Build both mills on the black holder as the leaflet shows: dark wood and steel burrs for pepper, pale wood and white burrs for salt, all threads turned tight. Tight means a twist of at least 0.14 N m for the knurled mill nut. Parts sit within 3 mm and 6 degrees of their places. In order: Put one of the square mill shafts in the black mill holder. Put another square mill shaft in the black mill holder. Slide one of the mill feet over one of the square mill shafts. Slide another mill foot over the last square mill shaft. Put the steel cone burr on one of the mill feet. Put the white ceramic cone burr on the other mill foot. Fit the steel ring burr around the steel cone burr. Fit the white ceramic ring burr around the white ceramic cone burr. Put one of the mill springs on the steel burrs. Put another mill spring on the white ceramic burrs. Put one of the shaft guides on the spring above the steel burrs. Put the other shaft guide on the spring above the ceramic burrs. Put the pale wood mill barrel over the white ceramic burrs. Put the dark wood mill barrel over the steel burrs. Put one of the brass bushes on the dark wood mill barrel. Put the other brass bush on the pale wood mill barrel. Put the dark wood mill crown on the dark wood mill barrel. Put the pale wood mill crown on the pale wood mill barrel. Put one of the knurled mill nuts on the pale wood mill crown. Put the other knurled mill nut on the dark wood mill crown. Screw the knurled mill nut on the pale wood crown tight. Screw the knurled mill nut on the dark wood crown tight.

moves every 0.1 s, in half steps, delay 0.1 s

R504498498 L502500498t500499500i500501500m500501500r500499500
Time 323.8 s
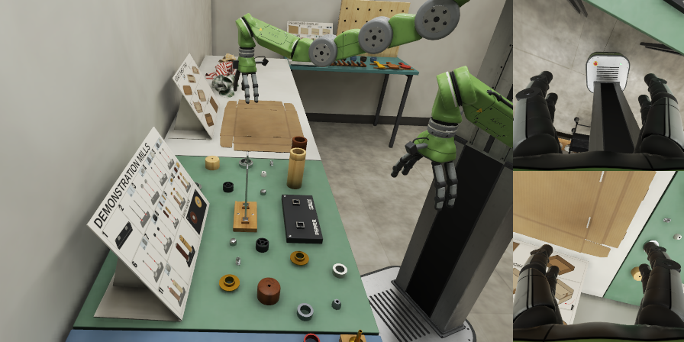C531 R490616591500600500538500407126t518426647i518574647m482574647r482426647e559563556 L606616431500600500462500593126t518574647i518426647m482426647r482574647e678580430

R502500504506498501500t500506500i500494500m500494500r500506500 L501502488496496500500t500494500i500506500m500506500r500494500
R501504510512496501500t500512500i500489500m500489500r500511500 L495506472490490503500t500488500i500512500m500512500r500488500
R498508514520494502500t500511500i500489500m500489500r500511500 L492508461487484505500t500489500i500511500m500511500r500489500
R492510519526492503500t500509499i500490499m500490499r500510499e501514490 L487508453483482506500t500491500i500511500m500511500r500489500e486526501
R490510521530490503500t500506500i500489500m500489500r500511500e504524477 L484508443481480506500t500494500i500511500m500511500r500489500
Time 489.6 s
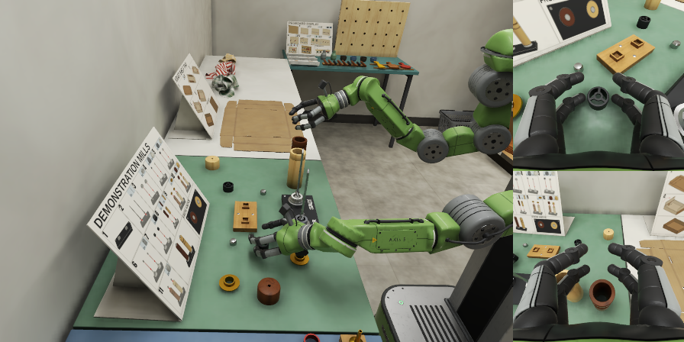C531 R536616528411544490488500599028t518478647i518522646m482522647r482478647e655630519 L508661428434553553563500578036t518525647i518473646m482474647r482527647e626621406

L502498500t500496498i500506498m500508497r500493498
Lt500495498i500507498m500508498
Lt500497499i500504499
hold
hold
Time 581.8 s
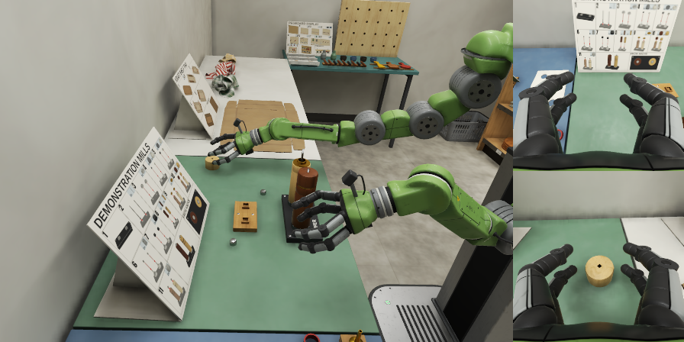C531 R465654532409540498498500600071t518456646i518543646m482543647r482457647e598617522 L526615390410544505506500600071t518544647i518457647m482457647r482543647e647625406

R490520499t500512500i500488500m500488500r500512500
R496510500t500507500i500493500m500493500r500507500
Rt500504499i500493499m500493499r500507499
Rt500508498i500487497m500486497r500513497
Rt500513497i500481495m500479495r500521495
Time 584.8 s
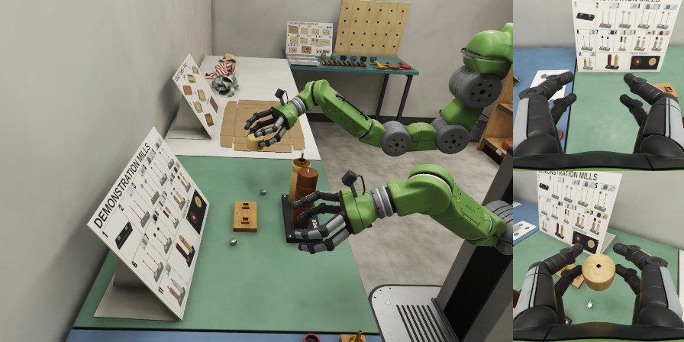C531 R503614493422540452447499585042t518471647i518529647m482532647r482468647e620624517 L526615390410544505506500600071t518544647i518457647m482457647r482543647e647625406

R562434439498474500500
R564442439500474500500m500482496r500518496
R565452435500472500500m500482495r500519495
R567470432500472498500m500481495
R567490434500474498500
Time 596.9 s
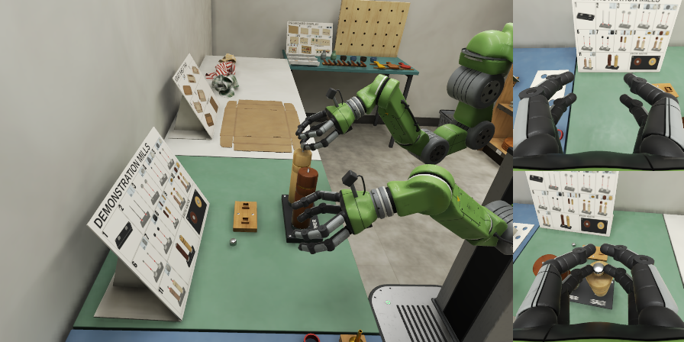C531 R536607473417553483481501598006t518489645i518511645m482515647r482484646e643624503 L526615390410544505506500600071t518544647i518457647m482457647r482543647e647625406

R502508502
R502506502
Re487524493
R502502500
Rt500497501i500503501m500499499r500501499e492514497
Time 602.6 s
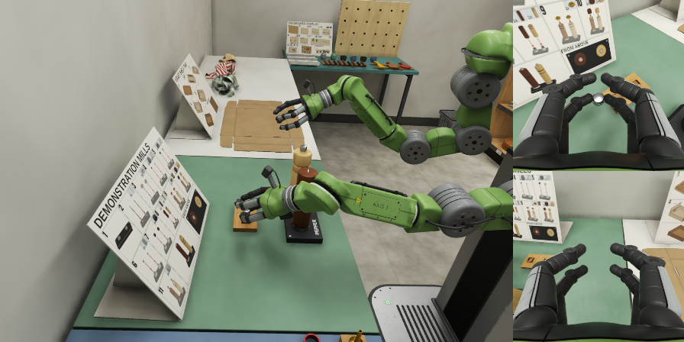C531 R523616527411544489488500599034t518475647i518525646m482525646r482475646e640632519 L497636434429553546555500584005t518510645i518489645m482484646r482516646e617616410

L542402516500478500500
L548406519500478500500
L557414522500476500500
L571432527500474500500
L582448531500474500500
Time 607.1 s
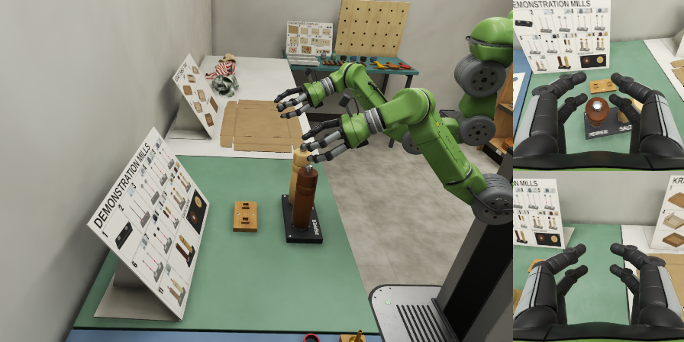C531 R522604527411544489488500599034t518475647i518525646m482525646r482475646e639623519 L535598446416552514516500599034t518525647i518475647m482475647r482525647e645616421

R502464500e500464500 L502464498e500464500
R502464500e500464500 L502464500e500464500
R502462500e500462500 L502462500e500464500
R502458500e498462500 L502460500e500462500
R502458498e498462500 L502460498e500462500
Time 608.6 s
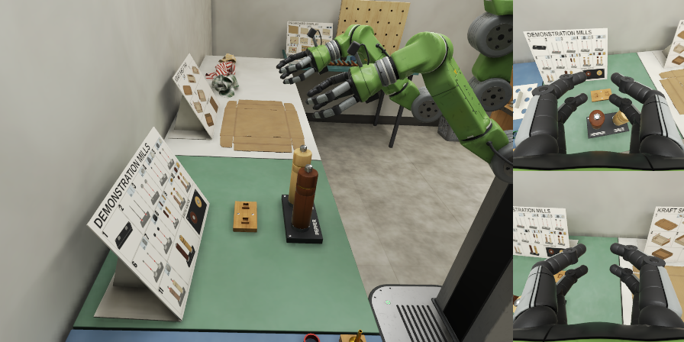C531 R522575528411544489488500599034t518475647i518525646m482525646r482475646e639593519 L535569446416552513516500599034t518525647i518475647m482475647r482525647e645586421

R504472500e502468500 L502472500e502470500
R502482500e502478500 L502482500e504478500
hold
hold
hold
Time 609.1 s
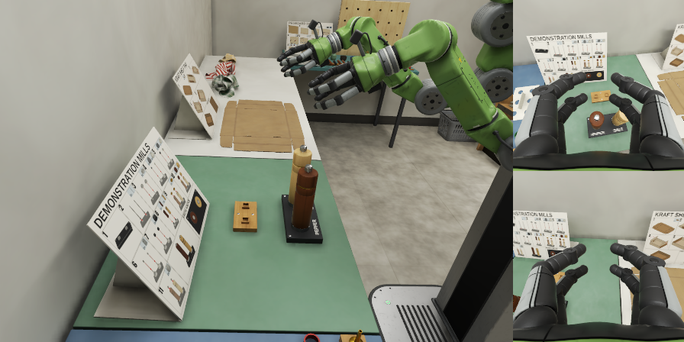C531 R522571528411544489488500599034t518475647i518525646m482525646r482475646e640587519 L535564446416553513516500599034t518525647i518475647m482475647r482525647e646580421

hold
hold
R509516489498496502500t500494500i500506500m500506500r500494500 L505512510497500494500t500498499i500503499m500503499r500497499
R516538478498490504500t500488500i500512500m500511500r500489500 L507530523494502485500t500496499i500506499m500506499r500494499
R523564467497480506500t500484500i500516500m500515500r500484500 L508548539489506469500t500499500i500502500m500502500r500498500
R526578459493470509500t500485500i500516500m500516500r500484500e526520497 L510562551483508454500t500497499i500504499m500504499r500496499e445466532
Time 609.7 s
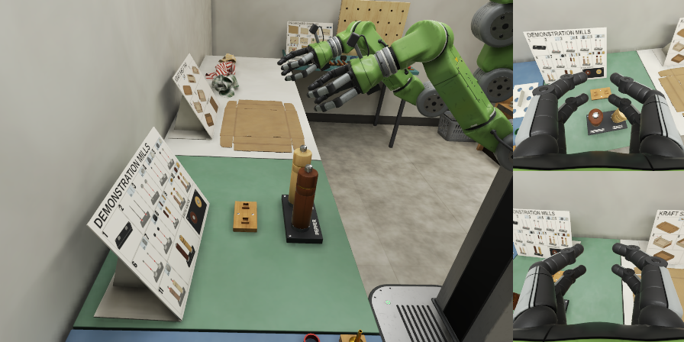C531 R524574525411543486485501599045t518469647i518530646m482531647r482470646e643589518 L536568448419557513516501599030t518523646i518477646m482478646r482523646e645579422

R527592455491462511500t500490500e546538495 L508570559479512438500t500501501i500498501m500498501r500502501e424444542
R527598453491458513500e534542498 L505574564478516430500e411422548
R527600453490454515500 L507576562480518426500e405414550
R527598453490450515500 L508576557482518429500i500499500r500501500e405416550
R527598453490448515500 L507574548485516439500
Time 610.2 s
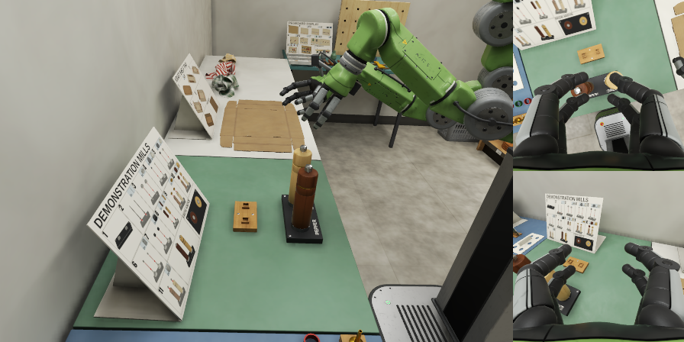C531 R530598513417532455454504588076t518454647i518546646m482546647r482454646e653599517 L538588464462592506530506595030t518523647i518477647m482478647r482523647e626564433

R529596451488448515500 L508570535491512453500
R529594451488452515500e477510511 L506556517495508470500e452488521
R529594449490456515500 L504538504499504486500
R528596447491458513500 L504520498
R527590447493466511500 L504506496502500500500
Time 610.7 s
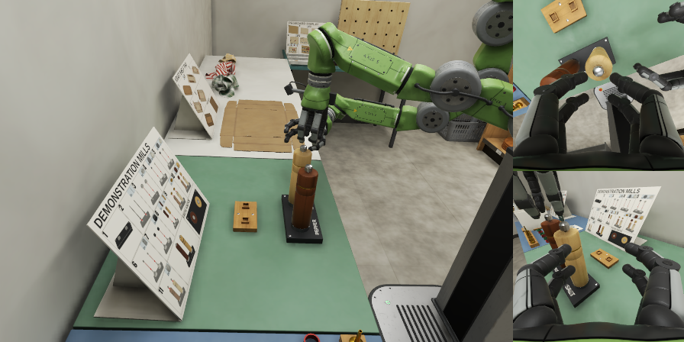C531 R538623500441516421421503561076t518454647i518546646m482546647r482454646e647603521 L540605472499600499540501592030t518523647i518477647m482477647r482523647e611554441

R522584443497478506500
R514572438500488502500 L502498498
R497546436
R485522435
R475506438
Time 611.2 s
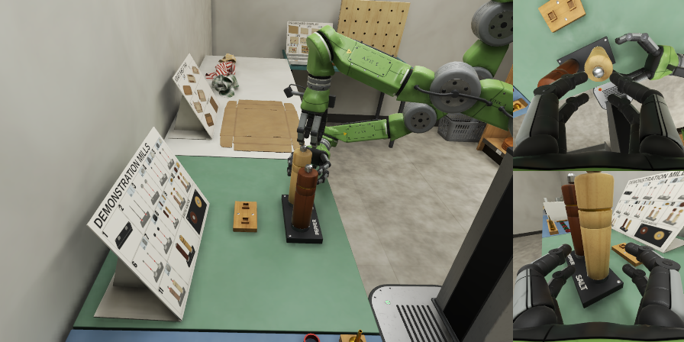C531 R541643484455510411411500545076t518454647i518546646m482546647r482454646e637604521 L540606472500600500540500592030t518523647i518477647m482477647r482523647e611555440

R474502440
R472498441
R474498442
R476496448
R482498460
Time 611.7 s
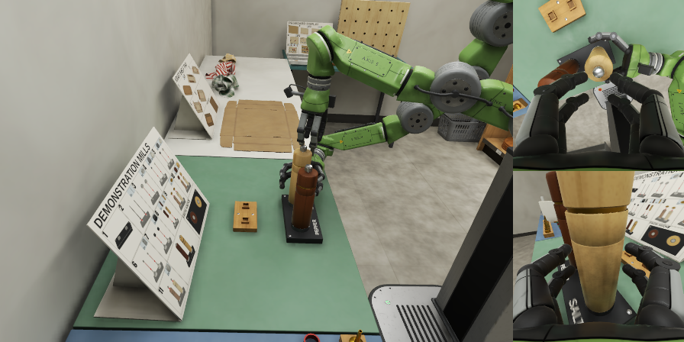C531 R534644469455511411411500545076t518454647i518546646m482546647r482454646e631602516 L540606472500600500540500592030t518523647i518477647m482477647r482523647e611555440

R491496475
R499498490
hold
hold
hold
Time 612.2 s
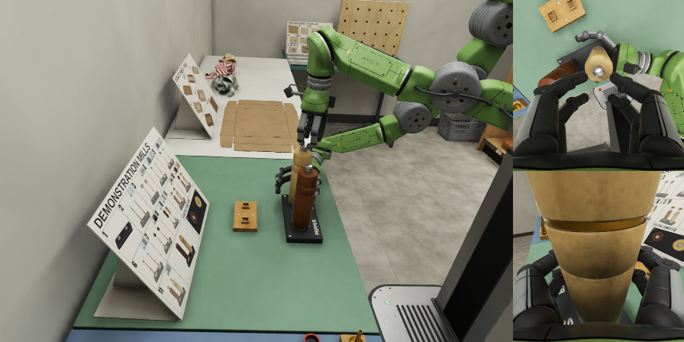C531 R531644463455511411411500545076t518454647i518546646m482546647r482454646e628601515 L540606472500600500540500592030t518523647i518477647m482477647r482523647e611555440

hold
hold
L504500496
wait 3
Rt500506500i500494500m500494500r500506500 L502504502500490500500t500497499i500503499m500503499r500497499
R502498500t500511500i500488500m500489500r500512500 L502514504500480500500t500494498i500508498m500508498r500492498
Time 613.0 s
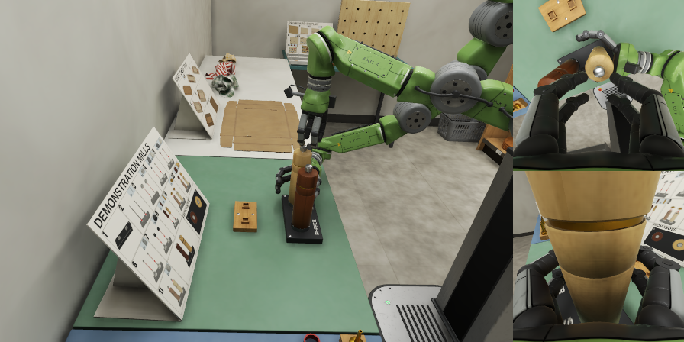C531 R531644463455511411411500545076t518454647i518546646m482546647r482454646e628601515 L540606471500600500540500592030t518523647i518477647m482477647r482523647e611555440

Rt500512500i500488500m500488500r500512500 L504520504500474500500t500498500i500502500m500502500r500498500
Rt500512500i500488500m500488500r500512500 L504522502500472500500t500496499i500505499m500506499r500494499
Rt500512500i500488500m500488500r500512500 L504518502500472500500t500502501i500497501m500497501r500503501
Rt500512500i500488500m500488500r500512500 L504514504500472500500
Rt500502500i500498500m500498500r500502500 L504508504500478502500
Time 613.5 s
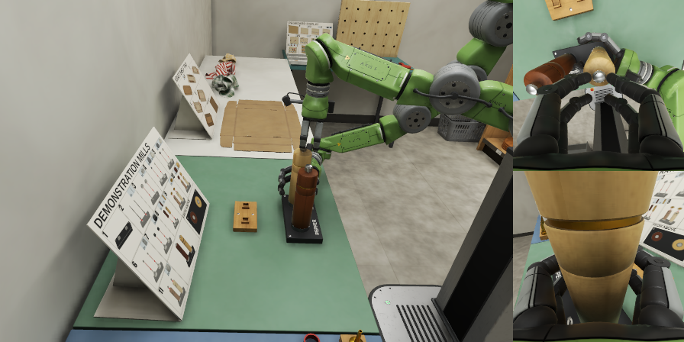C531 R531644463455511411411500545043t518471647i518530646m482530647r482470646e628601515 L540611472500600500519500598020t518518646i518482646m482483646r482517646e611556441

Rt500507498i500491498m500490498r500509498 L504504502500484502500
Rt500503500i500496500m500496500r500504500
Rt500504499i500495499m500494499r500505499 L502498498
Rt500509497i500488496m500488496r500512496
Rt500501500i500499500m500499500r500501500
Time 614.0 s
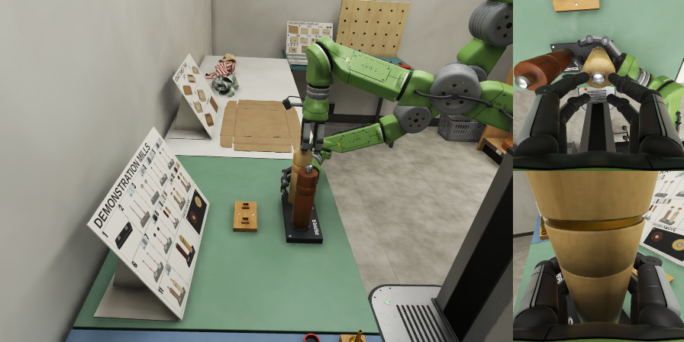C531 R531644463455511411411500545024t518480646i518520646m482520646r482480646e628601515 L541612473500600500507500600026t518521647i518479646m482479647r482521646e611556441

Rt500504500i500495499m500494499r500506499
Rt500495502i500506503m500506503r500494503
Rm500505502
R504496498
hold
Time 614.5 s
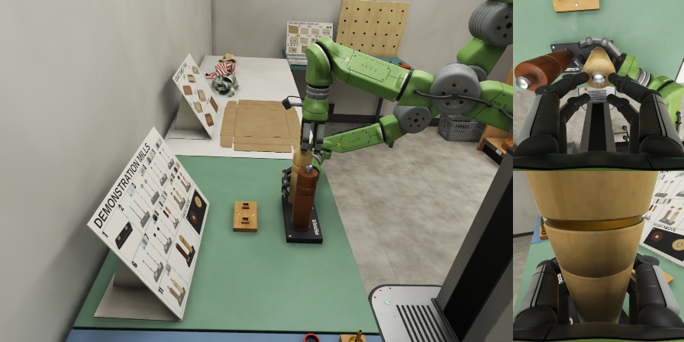C531 R531644463455511411411500545021t518481646i518518646m482518646r482482646e628601515 L541612473500600500507500600026t518521647i518479646m482479647r482521646e611556441

R502498498
hold
R502498498
L504498498502502500500
L504498498502506500500
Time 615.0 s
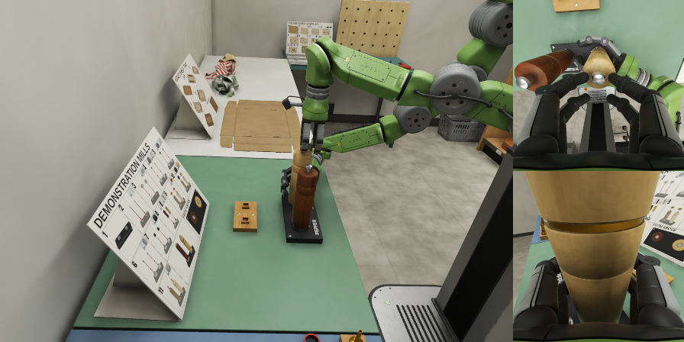C531 R531644463455511411411500545024t518480646i518520647m482520647r482480647e628601515 L541612473500600500507500600026t518521647i518479646m482479647r482521646e611556441

L502498498500508500500t500495500i500504500m500505500r500495500
L502500498
Lt500495500i500504500m500505500r500495500
Lt500496500i500504500m500505500r500495500
Lt500499500i500501500m500501500r500499500
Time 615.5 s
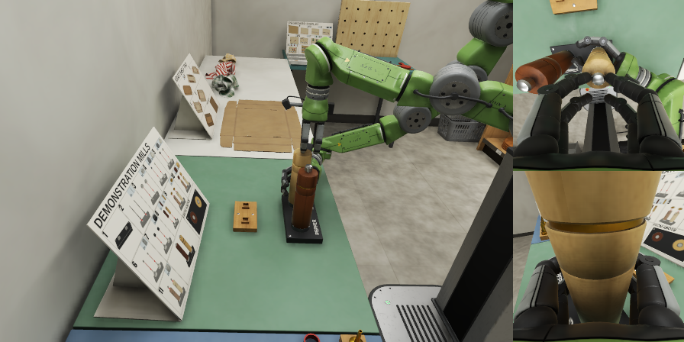C531 R531644463455511411411500545024t518480646i518520647m482520647r482480647e628601515 L541612473500600500511500599018t518516647i518482646m482484647r482517646e611556441

Lt500496498i500506498m500505498r500495498
Lt500493497i500511496m500509496r500491496
Lt500491496i500513495m500511495r500489495
L504498496500512500500
L501498494500534500500t500490496i500513495m500505498
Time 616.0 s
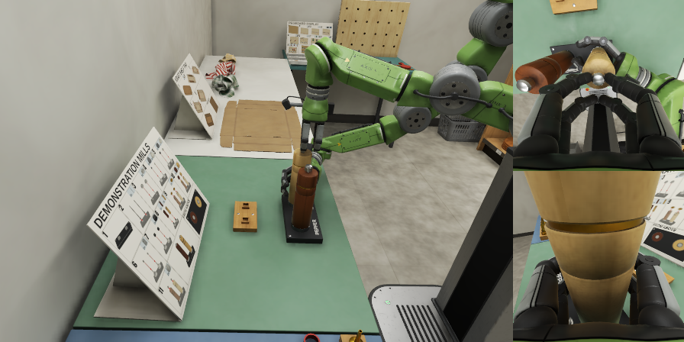C531 R531644463455511411411500545024t518480646i518520647m482520647r482480647e628601515 L541612473500600500511500599015t518515646i518484646m482493643r482507643e611556441

Re496496500 L499498488500566500500t500491497r500496499e494520497
L496500484500596500500
L494500483500616502500
L490500485500622502500
L487500487500622500500
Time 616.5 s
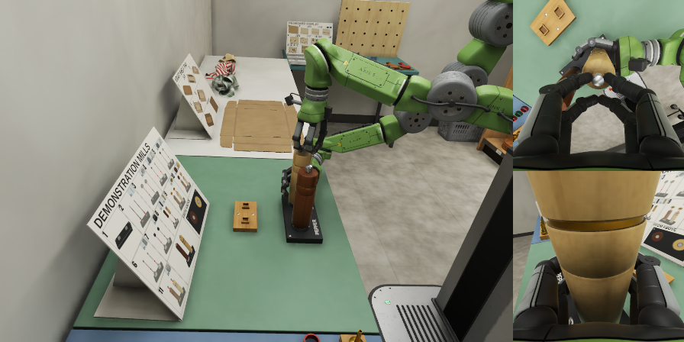C531 R531644463455511411411500545024t518480646i518520647m482520647r482480647e628601515 L539613471499600500570500572014t519514646i518484646m482494643r482507643e610561440

L485500494500622500500
Re496496500 L484500498500624500500e476512505
L484500500498624500500
L484500504500622500500
L487500507500622500500
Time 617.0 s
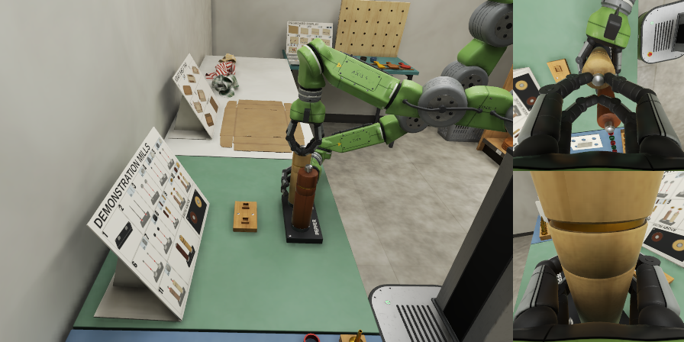C531 R531644463455511411411500545024t518480646i518520647m482520647r482480647e628601515 L535613469500600500595500469014t519514646i518484646m482494643r482507643e605563440

L491498511500622502500
L494498515500622502500
L498498516500624502500
L502500518500624502500
L506500517500624502500
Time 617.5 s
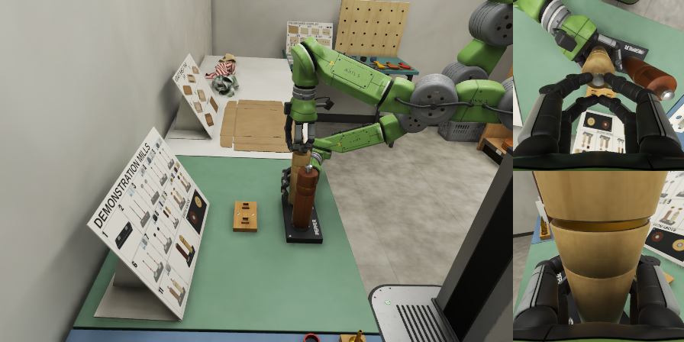C531 R531644463455511411411500545024t518480646i518520647m482520647r482480647e628601515 L532613473500600500515500401014t519514646i518484646m482494643r482507643e602563443

L510500517500622500500
L514500515500622500500
L517498510500624502500
L519498508500622502500
L521500504500622500500
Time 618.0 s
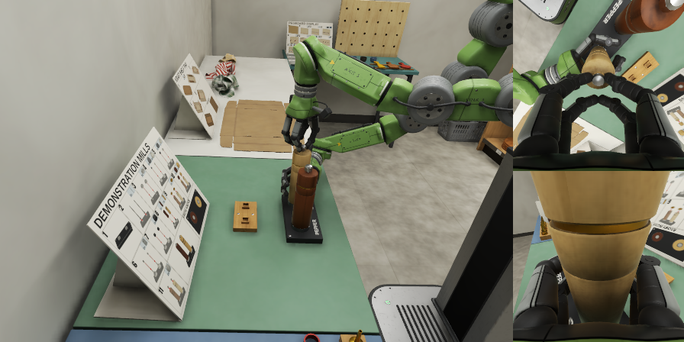C531 R531644463455511411411500545024t518480646i518520647m482520647r482480647e628601515 L534613477500600500417500444014t519514646i518484646m482494643r482507643e603565445

L522500500498622500500
L522498496500624500500
L521498492500622500500
L519500486500622500500
L516500484500622500500
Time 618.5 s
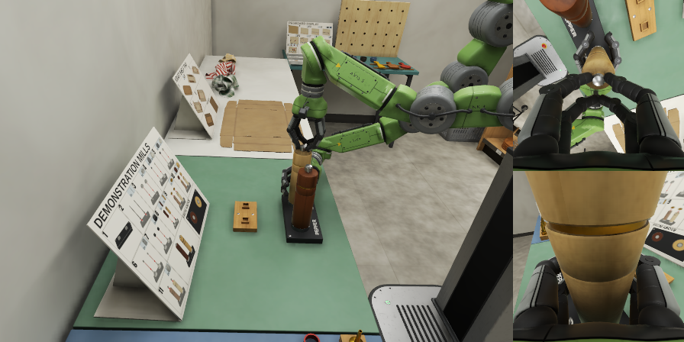C531 R531644463455511411411500545024t518480646i518520647m482520647r482480647e628601515 L538613478500600500413500549014t519514646i518484646m482494643r482507643e606571445

L512500481500624500500
L508498485500596500500
L505498491500548500500
hold
Lt500492497i501511497m500503499r500498499
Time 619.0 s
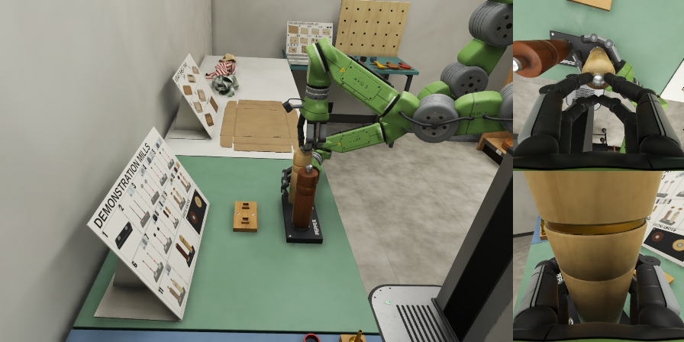C531 R531644463455511411411500545024t518480646i518520647m482520647r482480647e628601515 L540613474500600500482500598014t519514646i518484646m482494643r482507643e607575443

L504498498500500500500t500495498i501507498m500499501r500502501
Lt500496498i501505498m500498501r500503501
Li501506498
Lt500498499i500503499r500501500
Lt500499500i500501500m500501499r500498499
Lt500501500i500499500m500500499r500499499
Lt500501500i500499500m500499500r500501500
Lt500502500i500498500m500497500r500503500
Lt500503500i500497500m500497501
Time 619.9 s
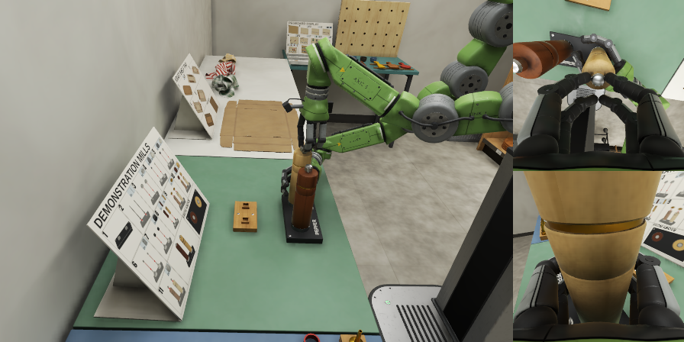C531 R531644463455511411411500545024t518480646i518520647m482520647r482480647e628601515 L540613474500600500483500599019t519516647i518482646m482492644r482509644e607575443

Lt500505500i500495500m500491502r500508502
Lm500490502r500509502
L504498498i500499500m500491502r500508502
Lr500505501
L502498502500474500500m500497501r500503501
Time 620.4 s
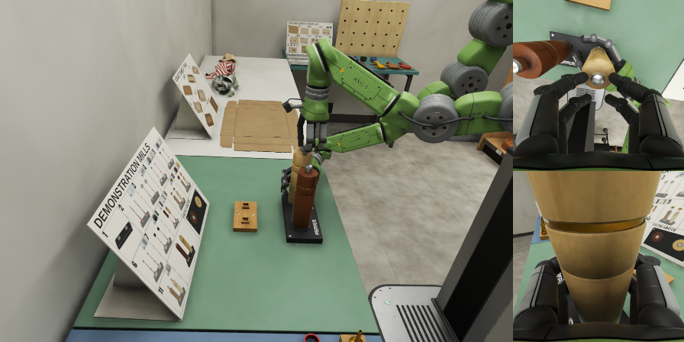C531 R531644463455511411411500545024t518480646i518520647m482520647r482480647e628601515 L540613474500600500483500599028t519521647i518478646m482481646r482519646e607575443

L499496508500426500500r500502501
L495494513500392500500
L493496513500382500500m500499500
L489498511500380500500
L487498505500380502500
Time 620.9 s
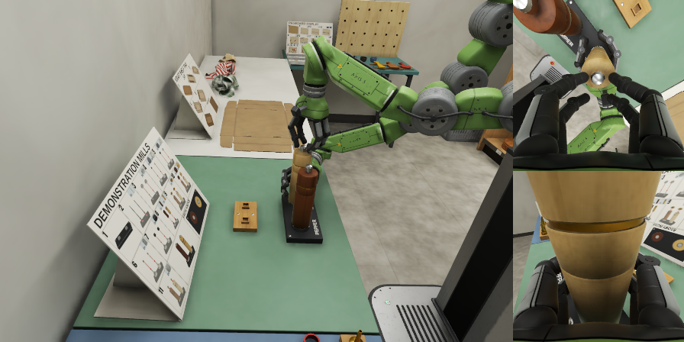C531 R531644463455511411411500545024t518480646i518520647m482520647r482480647e628601515 L539613477500600500419500558027t519521647i518478646m482479647r482521647e606571445

L484496502500380502500
L486498498502380500500
L485496494502380500500e488478499
L487496489500378500500e488482497
L489498487500378500500
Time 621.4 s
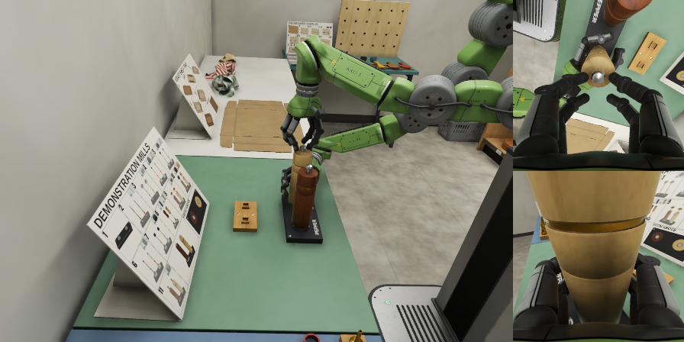C531 R531644463455511411411500545024t518480646i518520647m482520647r482480647e628601515 L534612478500600500411500454027t519521647i518478646m482478647r482521647e603564445

L490496485500380502500
L496500482500380500500
L500498480500380500500
L502498478502378500500
L506498477500380500500
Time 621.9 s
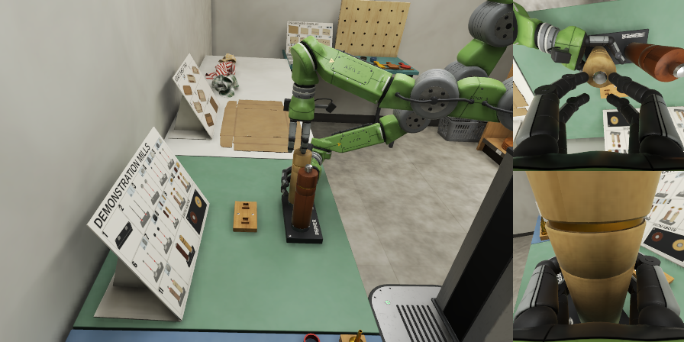C531 R531644463455511411411500545024t518480646i518520647m482520647r482480647e628601515 L532612474500600500500500400027t519521647i518478646m482478647r482521647e602560443

L510498481500380500500e507498489
L514498484500380500500e507504491
Re492496501 L517498486500380500500e511498491
L519498488500378500500
L521500492500378500500
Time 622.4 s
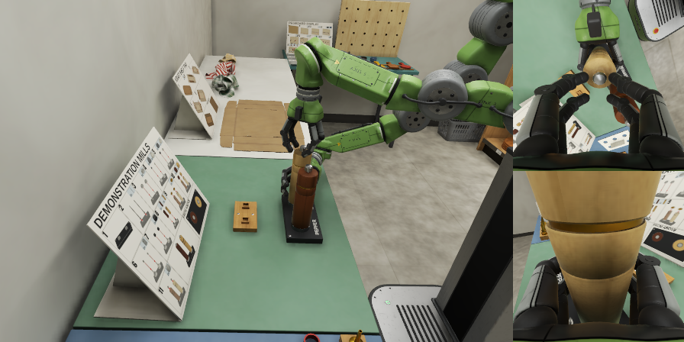C531 R531644463455511411411500545024t518480646i518520647m482520647r482480647e628600515 L534612470500600500589500455027t519521647i518478646m482478647r482521647e605559441

L522500496502380500500
L520498502502380500500e512496499
L521498504500380500500e510500501
L519498508500380498500e506504503
L515498512500378500500e505498506
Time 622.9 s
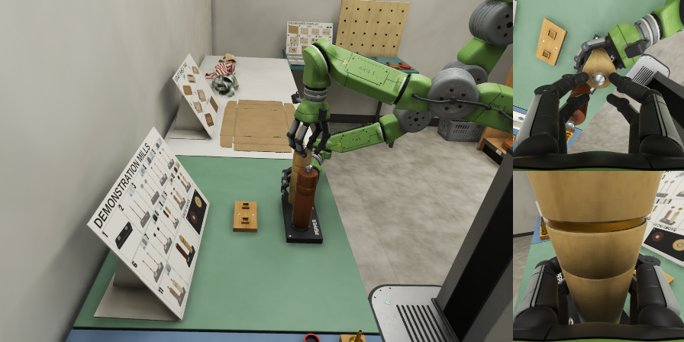C531 R531644463455511411411500545024t518480646i518520647m482520647r482480647e628600515 L539612470499600500581500559027t519521647i518478646m482478647r482521647e610558439

Re498506500 L511500511500404500500t500495500i500504500m500505500r500495500e501496506
L507498505500452500500e498498502
Lt500495500i500504500m500505500r500495500
Lt500495500i500504500m500505500r500495500
Li500504500m500504500r500496500
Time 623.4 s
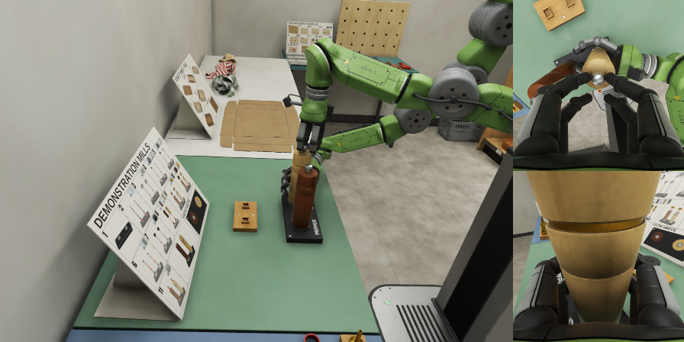C531 R531644463455511411411500545024t518480646i518520647m482520647r482480647e628601515 L540612472500600500539500592018t519516647i518482646m482484647r482516647e611558440

Lt500499499i500502499m500502499r500498499
Lt500496498i500507498m500505498r500494498
Lt500492497i500512496m500509496r500490496
L502498496500512500500t500491496i500513495m500510496r500489495
L501498494500534500500t500490496i500513495m500508497r500492496
